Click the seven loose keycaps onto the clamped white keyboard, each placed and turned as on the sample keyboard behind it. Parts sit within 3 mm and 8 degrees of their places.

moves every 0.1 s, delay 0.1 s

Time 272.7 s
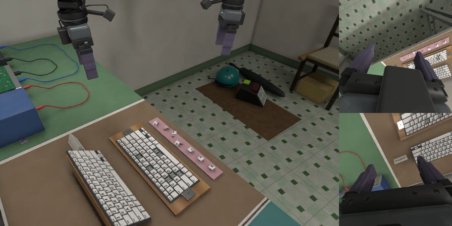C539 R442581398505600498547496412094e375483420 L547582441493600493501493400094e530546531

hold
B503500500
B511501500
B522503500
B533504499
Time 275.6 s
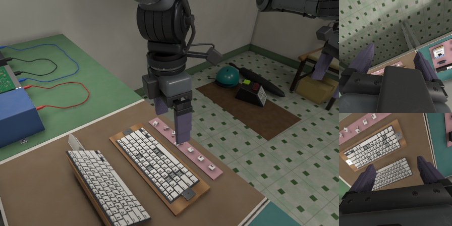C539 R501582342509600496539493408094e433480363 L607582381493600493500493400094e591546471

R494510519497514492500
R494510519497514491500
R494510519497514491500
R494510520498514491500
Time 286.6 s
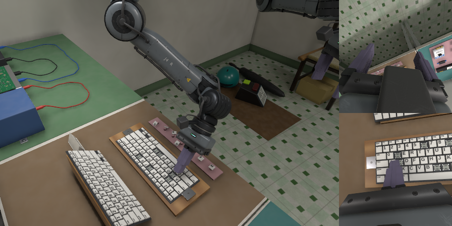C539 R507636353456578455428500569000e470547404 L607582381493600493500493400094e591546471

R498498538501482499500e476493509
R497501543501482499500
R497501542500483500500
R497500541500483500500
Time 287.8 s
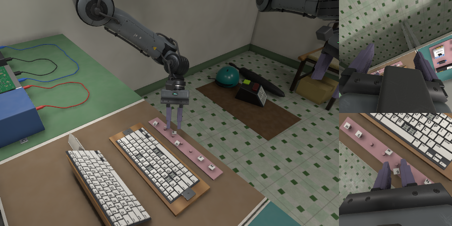C539 R505635396497580440400500505025e449540416 L607582381493600493500493400094e591546471

hold
R501507499
R502513499
R502512500
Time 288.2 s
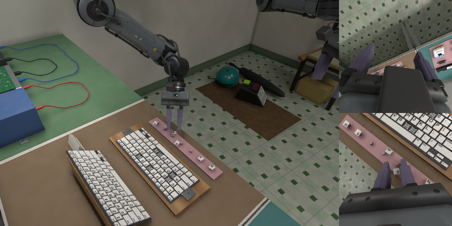C539 R505638396497580440400500505025e449540416 L607582381493600493500493400094e591546471

R500509501
R499505500
R500502500
hold
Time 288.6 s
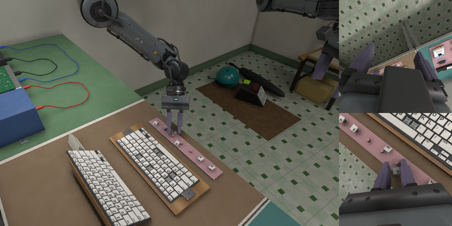C539 R505641396497580440400500505025e451541417 L607582381493600493500493400094e591546471

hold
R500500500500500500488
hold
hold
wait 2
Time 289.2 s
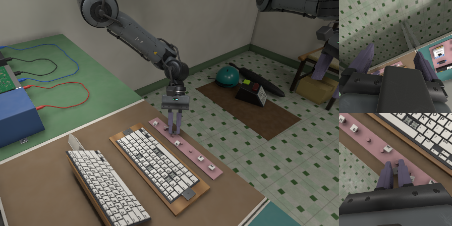C539 R506641396497580440400500505016e451541417 L607582381493600493500493400094e591546471

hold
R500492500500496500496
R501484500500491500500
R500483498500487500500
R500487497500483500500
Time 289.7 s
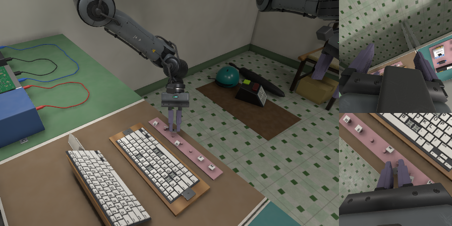C539 R506639396500580440400500500015e449540415 L607582381493600493500493400094e591546471

R500492496500481500500
R499497494500481499500
R499500493500481499500
R497500491500481500500
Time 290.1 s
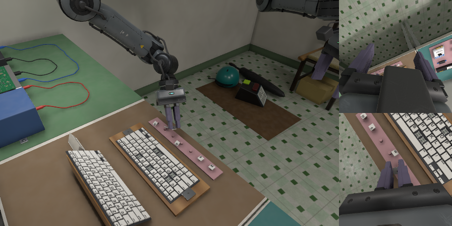C539 R506634394517580442404500471015e441533406 L607582381493600493500493400094e591546471

R496500489500482500500
R496500488501482500500
R495500487501481500500
R494500486500481500500
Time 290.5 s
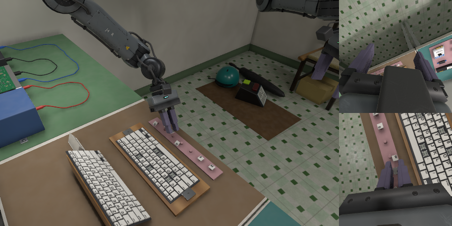C539 R504634390532580449416500446015e437526396 L607582381493600493500493400094e591546471

R494500486500481500500
R495500487500481500500
R494500486500481500500
R494500486500482500500
